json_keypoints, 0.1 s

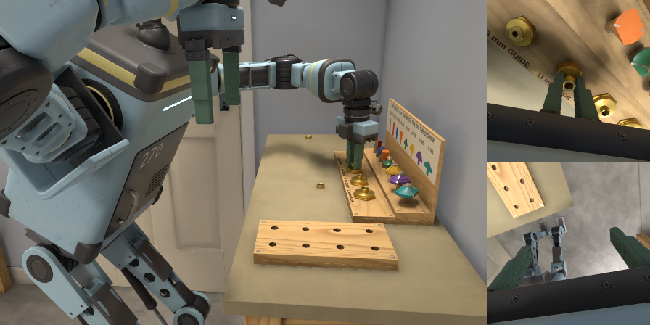R 349 -274 301, 1 -1 -100, 0 -100 1, 110. L 543 249 43, 1 2 -100, 62 -78 -1, 16. Base. Camera 509 -751 396, -25 91 -33, 97 25 -4
{"right": {"points": [348.0, -273.6, 420.7, 348.7, -209.3, 300.3, 348.8, -339.3, 301.1]}, "left": {"points": [541.7, 246.7, 162.6, 554.1, 235.2, 42.4, 531.6, 263.6, 42.9]}, "base": [0.0, 0.0, 0.000]}

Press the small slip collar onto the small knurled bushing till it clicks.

{"right": {"points": [347.8, -274.0, 420.8, 348.5, -209.7, 300.4, 348.6, -339.7, 301.1]}, "left": {"points": [541.8, 247.7, 160.7, 548.6, 241.2, 40.6, 535.9, 257.2, 40.8]}, "base": [-0.1, 0.0, 0.000]}
